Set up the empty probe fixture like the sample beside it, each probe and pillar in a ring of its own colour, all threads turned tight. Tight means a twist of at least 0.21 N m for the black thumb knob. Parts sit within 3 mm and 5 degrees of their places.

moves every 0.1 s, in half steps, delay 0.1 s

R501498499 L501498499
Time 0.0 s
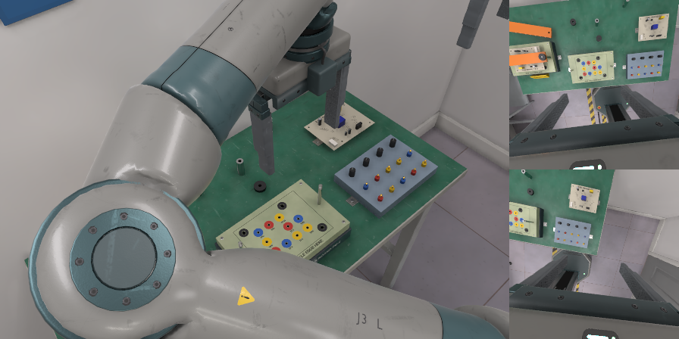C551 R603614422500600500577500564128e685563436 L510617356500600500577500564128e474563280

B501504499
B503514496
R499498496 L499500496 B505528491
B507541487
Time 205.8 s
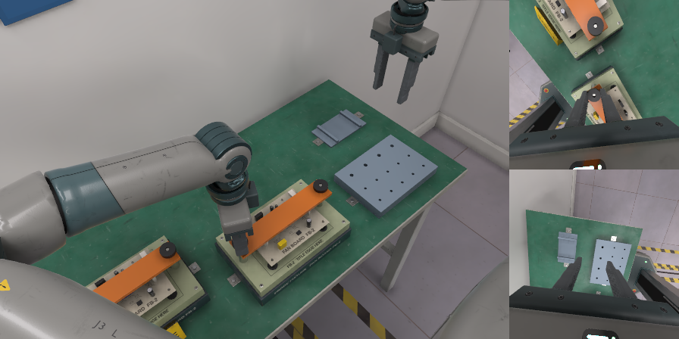C551 R569659432500600500561500421060e653595416 L481675346500600500480500598030e422583290

L500502497501626501500
L500502497500640500500
L500502497500646500500e494518500
L500502497500648500500
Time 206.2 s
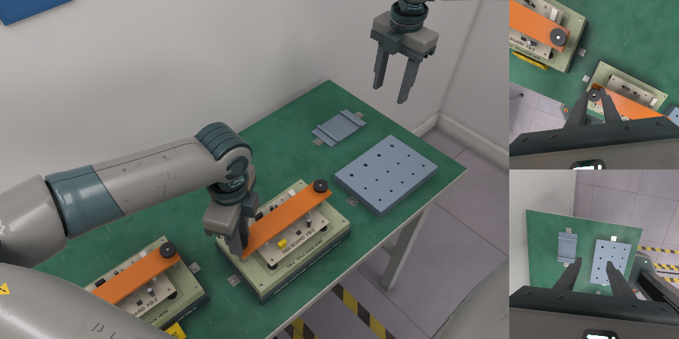C551 R569659432500600500561500421060e653595416 L481675346500600500541500591030e421585290

L500502497500650500500
L500502497500650500500e497518503
L500502497500650500500
L500502497501650501500e499510501
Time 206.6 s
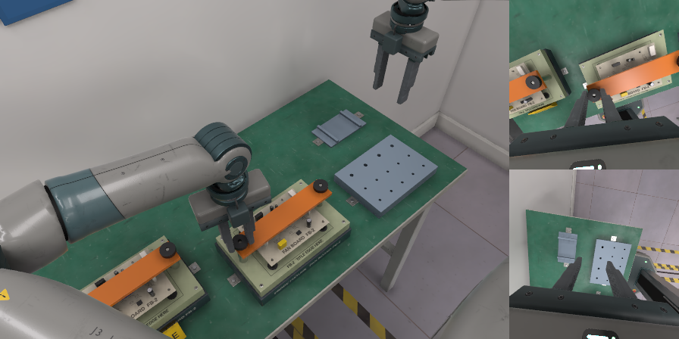C551 R569659432500600500561500421060e653595416 L481675346500600500595500531030e421587290

L500502497501650501500
L500502497501650501500
L500502497500650503500
L500502497500650503500e497518506
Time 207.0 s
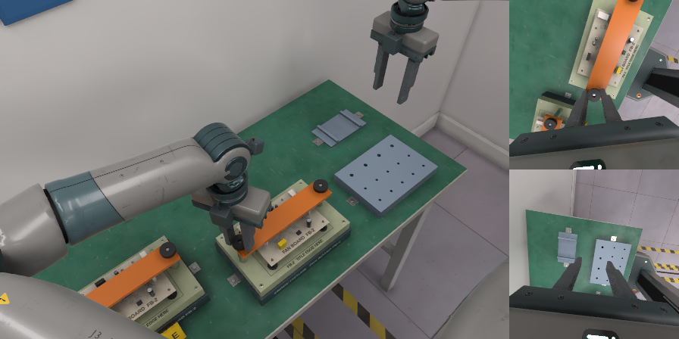C551 R569659432500600500561500421060e653595416 L481675346500600500586500450030e420589289

L500502497500650503500
L500502497501650501500e499512501
L500502497501650501490
L500502497500648500500
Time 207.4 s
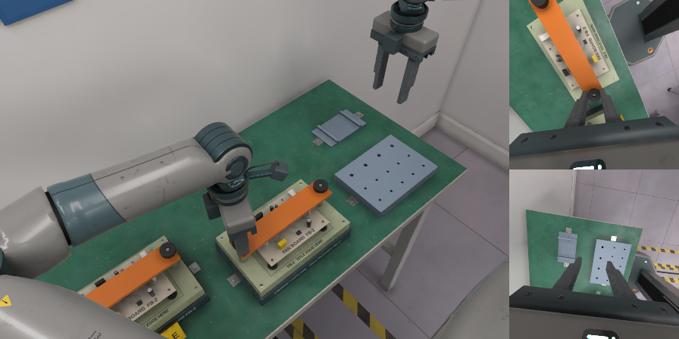C551 R569659432500600500561500421060e653595416 L481675346500600500520500402030e420592290

L500502497500648500500e497514500
L500502497500650500500
L500502497501650501500
L500502497501650501500e497512500
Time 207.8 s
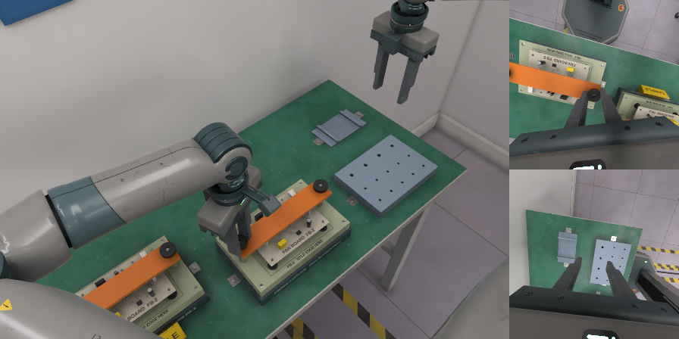C551 R569659432500600500561500421060e653595416 L481675346500600500441500419030e419593290

L500502497501650501500
L500502497500650500500
L500502497500648500500e499514501
L500502497499634501500
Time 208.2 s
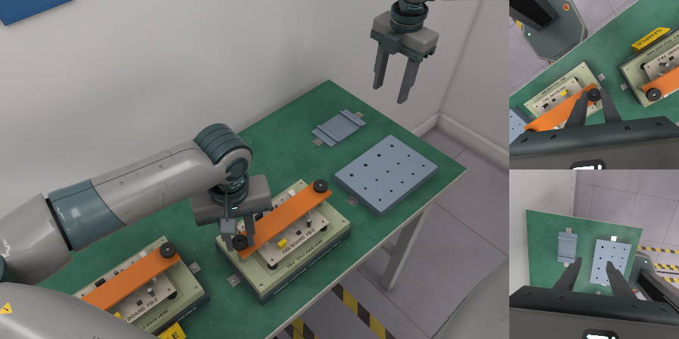C551 R569659432500600500561500421060e653595416 L481675346500600501401500490030e419595289

L500502497499614501500
L500502497500576500500
L500502497500542500500
hold
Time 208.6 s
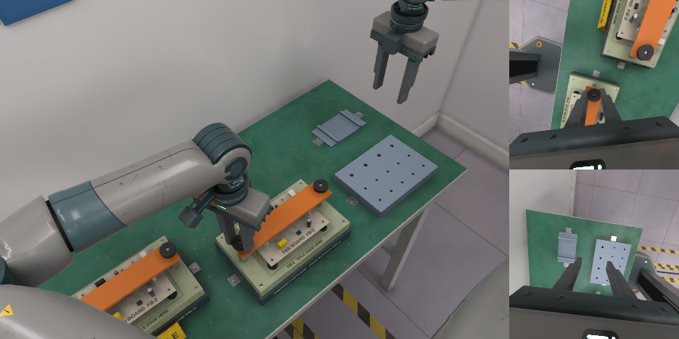C551 R569659432500600500561500421060e653595416 L481676346500600500415500553030e418596289

hold
hold
hold
L500502497500484500513
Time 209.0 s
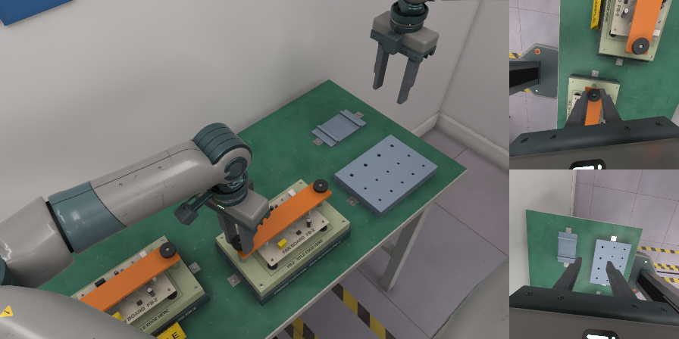C551 R569659432500600500561500421060e653595416 L481676346500600500419500559030e418597289

L500502497500462500500
L500502497500424500500e501494501
L500500497500388500500
L500498497500364500500
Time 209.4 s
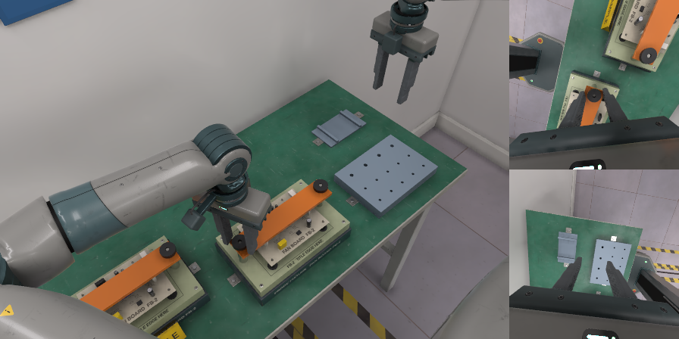C551 R569659432500600500561500421060e653595416 L481676346500600500407500537043e418597289

L500498497500352500500e501490501
L500498497500350500500
L499498499500348500500e503484500
L500498497500348500500
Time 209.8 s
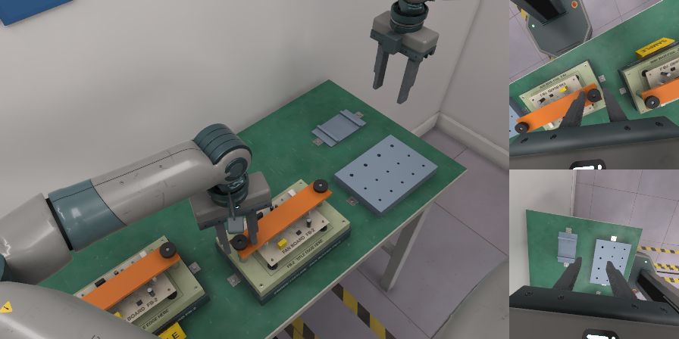C551 R569659432500600500561500421060e653595416 L481676346500600500410500457043e419595290

L500498497500348500500
L501496499501348499500
L501498499501348499500e504486502
L500498497500348500500
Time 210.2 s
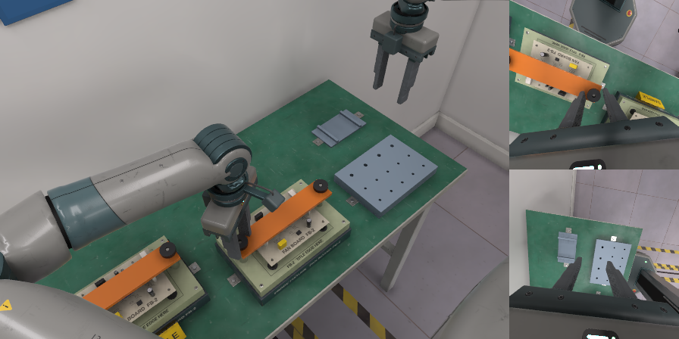C551 R569659432500600500561500421060e653595416 L481676346500600500474500403043e419593289

L500498497500348500500
L500498497500348500500
L501498499500348500500e503488503
L500498497501348499500
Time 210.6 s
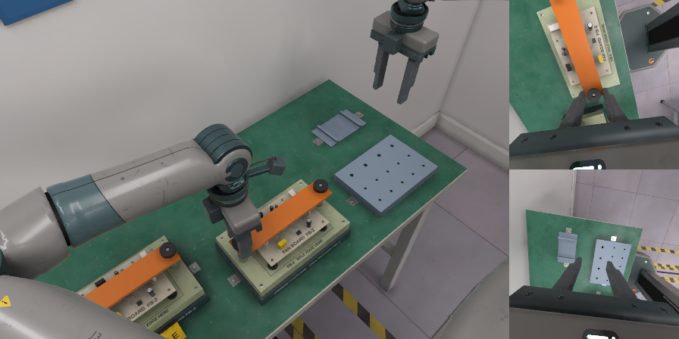C551 R569659432500600500561500421060e653595416 L481676346500600500556501417043e420591289

L500498497500346497500
L500500497500346497500e504490502
L500498497499348499500
L499498499500348500500
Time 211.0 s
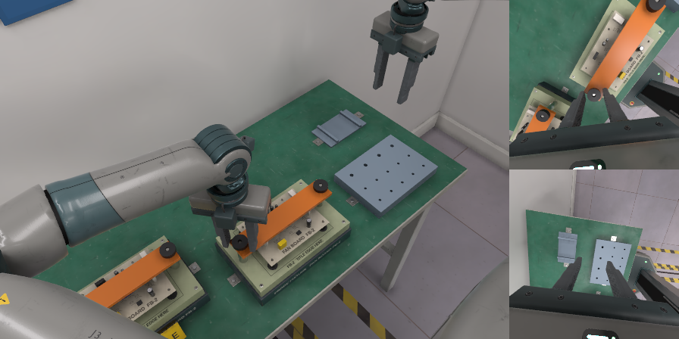C551 R569659432500600500561500421060e653595416 L481676346500600500599500489043e420589289

L500498497500348500500e506484503
L500498497500348500500
L500498497501348499500
L500498497501348499500e504488502
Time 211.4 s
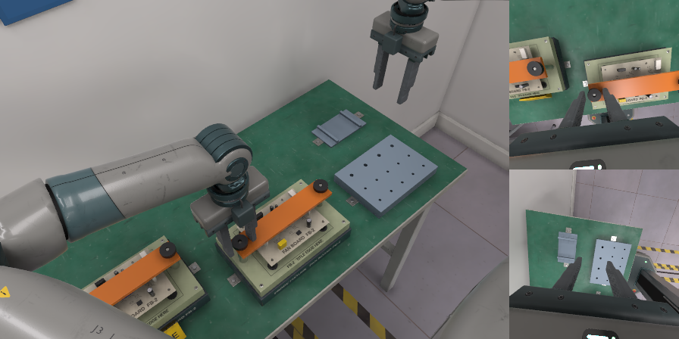C551 R569659432500600500561500421060e653595416 L481676346500600500573500568043e421586290

L500498497501350499500
L501498499500362497500
L501500499499384499500e504490504
L500500497500422500500
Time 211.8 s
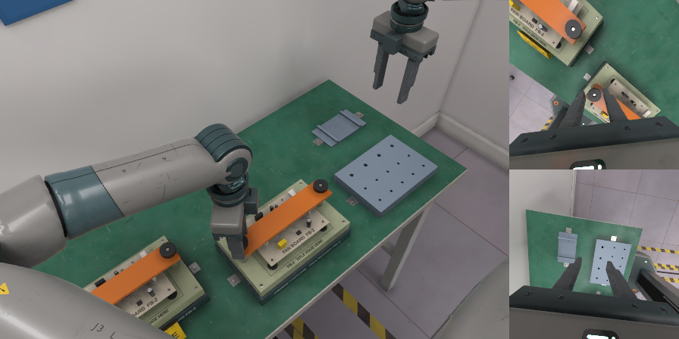C551 R569659432500600500561500421060e653595416 L481676346500600500500500600043e421584290

hold
hold
hold
hold
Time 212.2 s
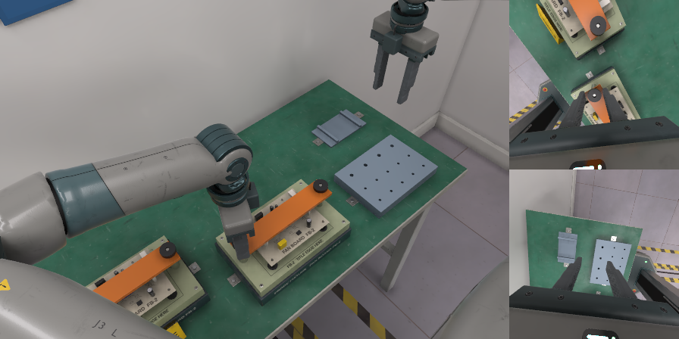C551 R569659432500600500561500421060e653595416 L481676346500600500475500597043e422583290

hold
L500498500500526500479
L500498500500556500500
L500498500500594500500
L501498499500622500500e496516501
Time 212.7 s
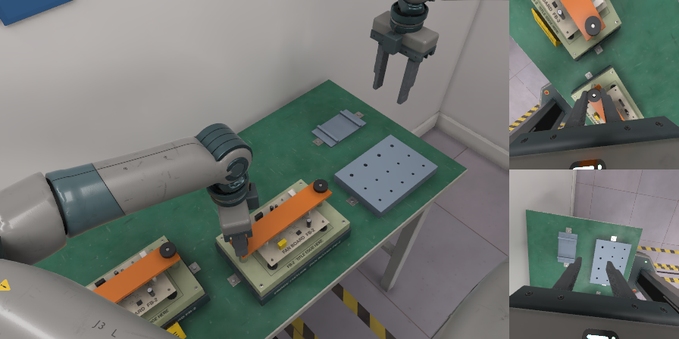C551 R569659432500600500561500421060e653595416 L481676346500600500486500599030e422583290

L501498499500640500500
L501498499500646500500e496516501
L501498499500650500500
L501498499500650500500e496516501
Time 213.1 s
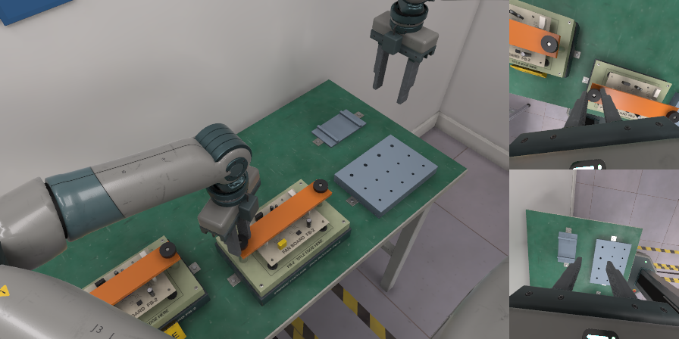C551 R569659432500600500561500421060e653595416 L481676346500600500555500583030e421586290

L500498497500650500500
L500498497501650501500e497512500
L500498497501650501500
L500498497501650501500
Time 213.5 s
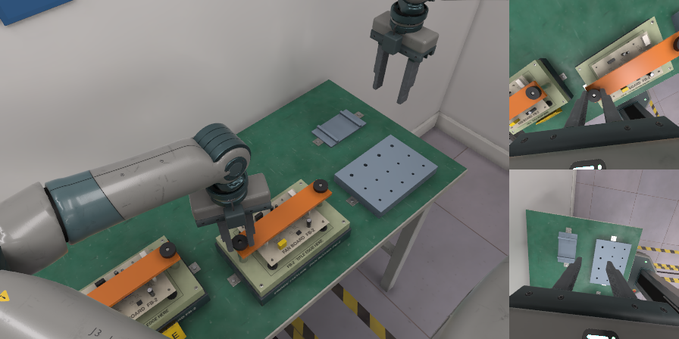C551 R569659432500600500561500421060e653595416 L481676346501600500599499514030e420588290

L500498497501650501500e499512501
L500498497501650501500
L500498497501650501500
L500498497501650501500
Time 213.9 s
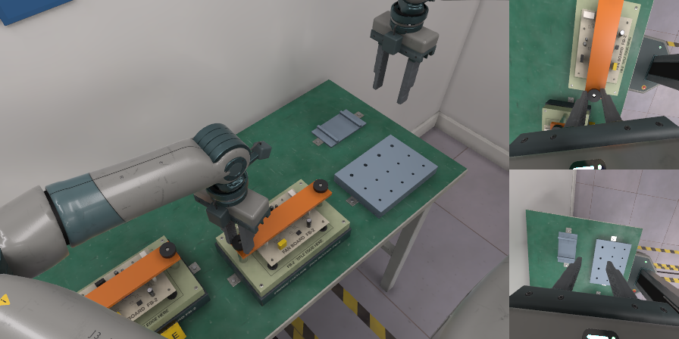C551 R569659432500600500561500421060e653595416 L481676346501600500576500435030e420590289

L500498497501650501500e498514504
L499498499501650501500
L499498499501650501500e500508503
L499498499501650501500
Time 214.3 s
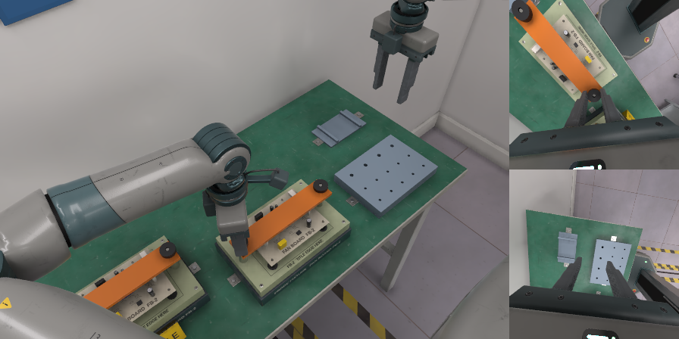C551 R569659432500600500561500421060e653595416 L481676346501600499501499400030e419593290

L499498499501650501500
L499498499503652500500e500508500
L499498499503652500500
L499498499503650500500
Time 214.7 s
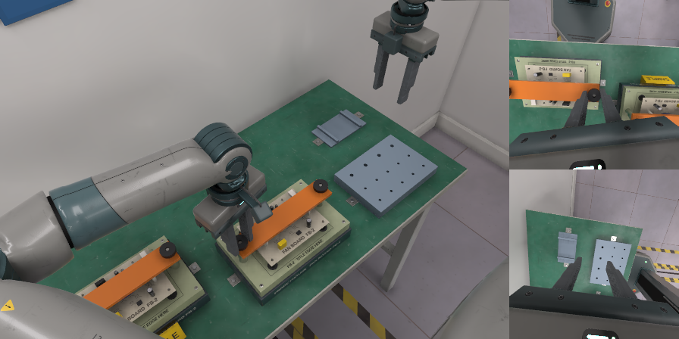C551 R569659432500600500561500421060e653595416 L481676346500600499426499433030e419594290

L500498500503650500500
L500498500500648500500e496514501
L500498500500634500500
L500498500500614500500
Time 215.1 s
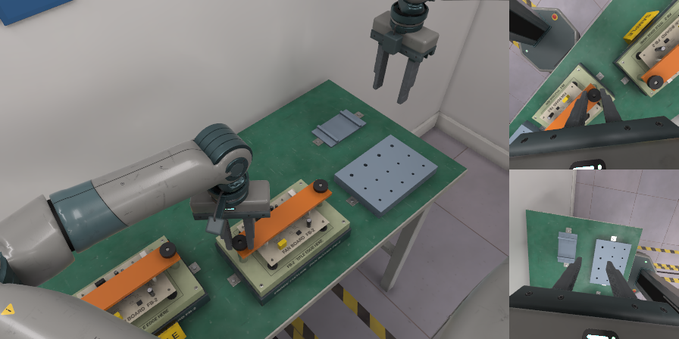C551 R569659432500600500561500421060e653595416 L481676346500600500401500511030e419596290

L500498500500576500500e499502499
hold
L500498500501516499500
hold
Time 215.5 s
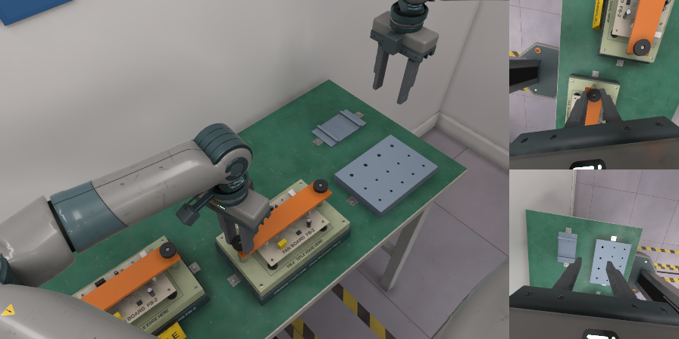C551 R569659432500600500561500421060e653595416 L481676346500600500419500559030e419597290

hold
hold
L500498500500482500513
L500498500500460500500
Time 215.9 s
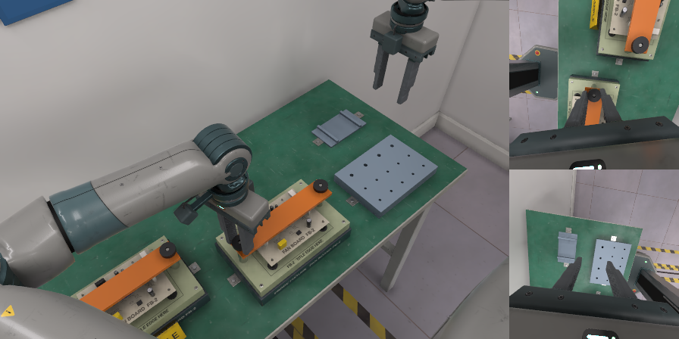C551 R569659432500600500561500421060e653595416 L481676346500600500420500561030e419597290

L500498497500422500500
L502500496500390500500e500492500
L502500496500366500500
L500498497500356500500
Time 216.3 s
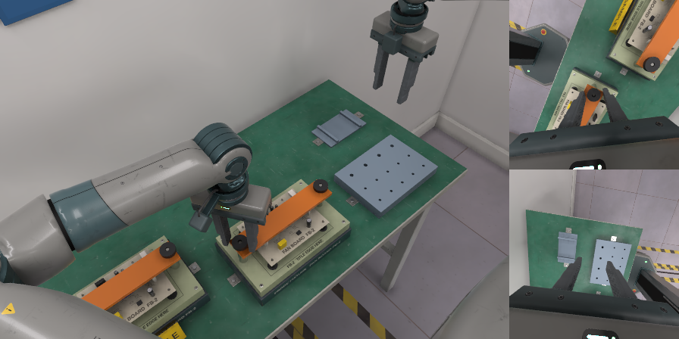C551 R569659432500600500561500421060e653595416 L481676346500600500402500520043e419596290

L500498497501352499500
L500498497501352499500e501490499
L500500497500352500500
L500498497500352500500
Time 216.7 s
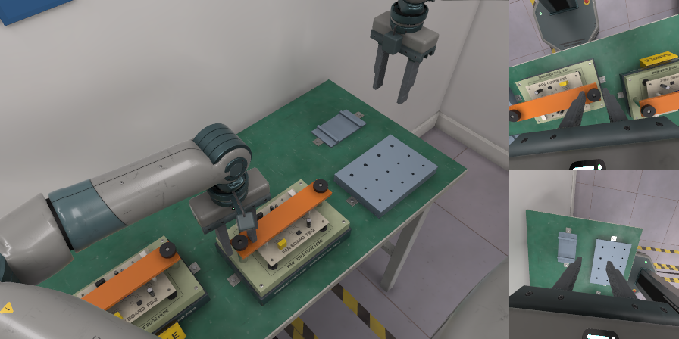C551 R569659432500600500561500421060e653595416 L481676346500600500419500441043e419595289

L501500499500352500500e503490503
L501498499500352500500
L501498499500352500500
L500498497500350500500e501490501
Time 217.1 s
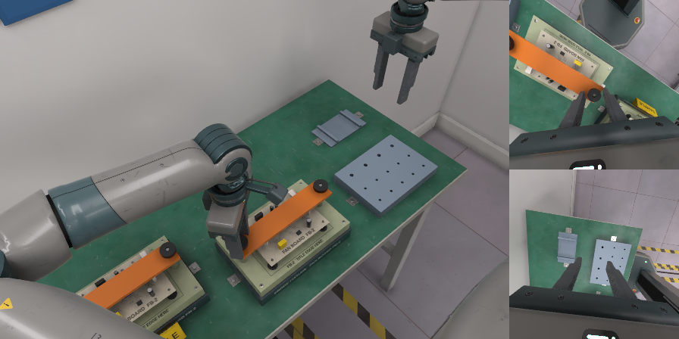C551 R569659432500600500561500421060e653595416 L481676346500600500489500401043e419593290

L500498497500350500500
L500498497500350500500e501488501
L500498497501352499500
L500498497501352499500e504484499
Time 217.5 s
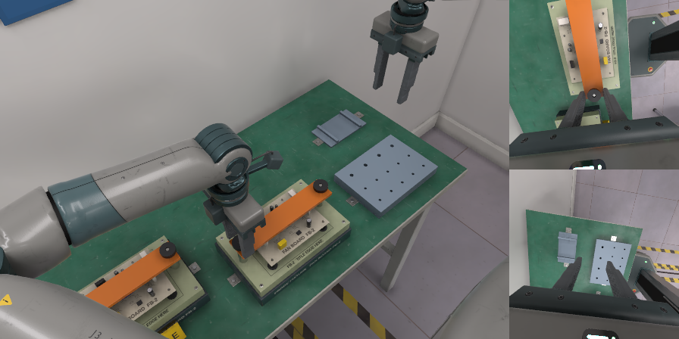C551 R569659432500600500561500421060e653595416 L481676346500600500567500426043e420591290

L500498497500352497500
L500498497499352499500
L501498499499352499500
L500500500500352500500e504486504
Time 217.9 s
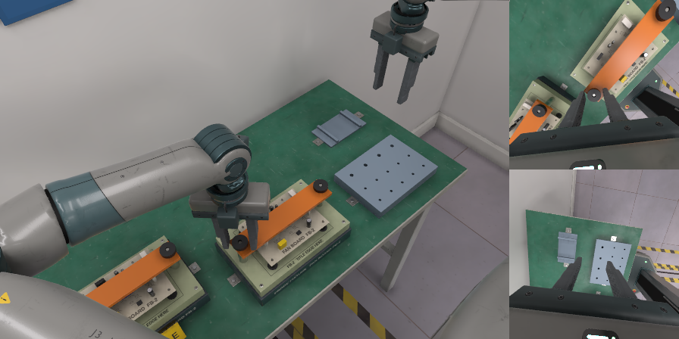C551 R569659432500600500561500421060e653595416 L481676346500600500600500501043e420589289

L499500499500350500500
L500498497500350500500
L500498497500352500500e504486502
L500498497501364499500
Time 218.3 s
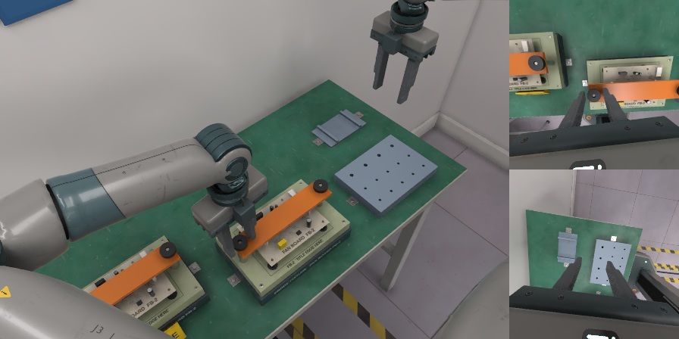C551 R569659432500600500561500421060e653595416 L481676346500600500566500575043e421587290

L500498497501382499500
L500498497501418499500
hold
L500500497500482500500
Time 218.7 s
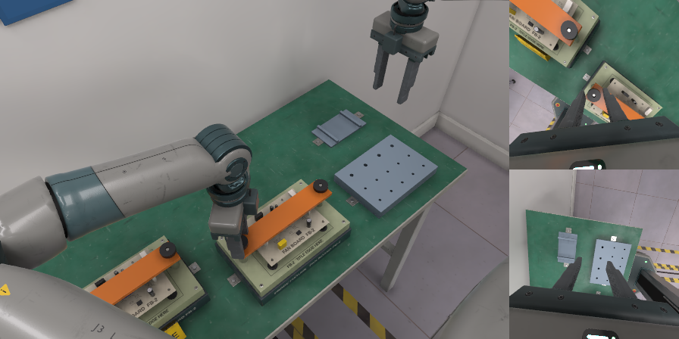C551 R569659432500600500561500421060e653595416 L481676346500600501510499600043e421585290

hold
hold
hold
L500498497500528500479
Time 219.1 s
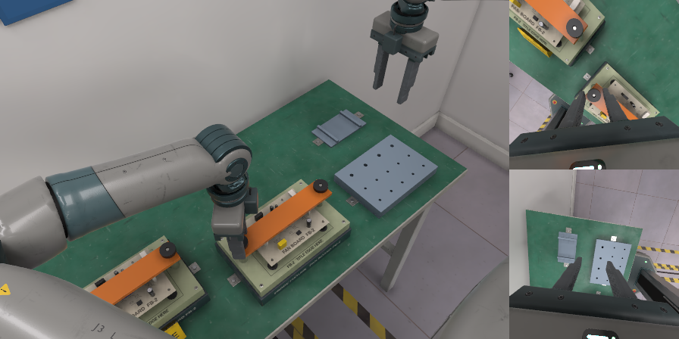C551 R569659432500600500561500421060e653595416 L481676346500600501505499600043e421585290

L500498497500558500500e500504503
L500498497500596500500
L501498499500620500500
L501498499500636500500e497514503
